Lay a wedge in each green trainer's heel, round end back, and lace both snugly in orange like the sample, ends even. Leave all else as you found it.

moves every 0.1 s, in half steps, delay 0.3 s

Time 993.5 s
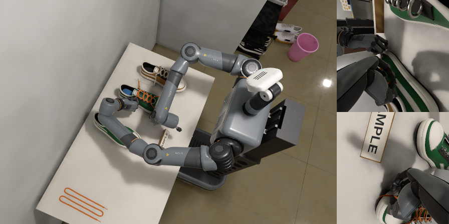C569 R526852376517565574421554471004t517531608i525560609m506544575r487540567e557765425 L485840391510563577409475533000t517460608i524451609m506455564r486457556e517787304

Ri499494500
R498504505t501504500i500494500
hold
Rt501504500
Rt501505500i500498499
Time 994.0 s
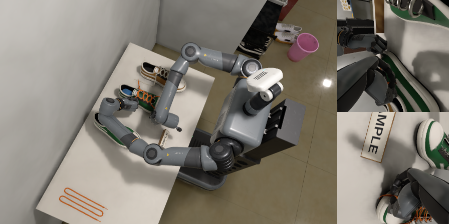C569 R526852376517565574421554471000t516533608i524553610m506544575r487540567e557765425 L485840391510563577409475533000t517460608i524451609m506455564r486457556e517787304

Ri500497498
Rt501505500
Rt501505500i500498499
hold
Rt501505500
hold
Rt501506499e492470484
Re484440465
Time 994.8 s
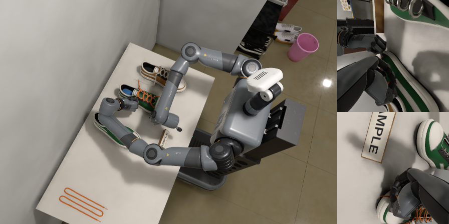C569 R526852376517565574421554471000t517536608i524548608m506544575r487540567e557765425 L485840391510563577409475533000t517460608i524451609m506455564r486457556e517787304

Re483432457
Re490434457
Re492434447
R497504508e496440446
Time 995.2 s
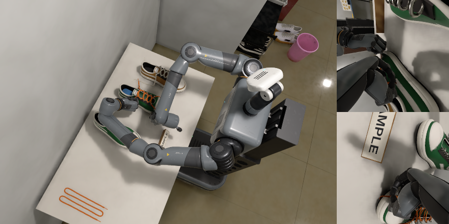C569 R526852376517565574421554471000t517536608i524549609m506544575r487540567e554755419 L485840391510563577409475533000t517460608i524451609m506455564r486457556e517787304

Rt501502499i500499499e500446444
R499500503t501504498i500497498m500500499r500500499e503456452
R500492496t501506497i499495497m500500497r500500497e503474469
R507486491497500499500t502507496i500494496e503484492
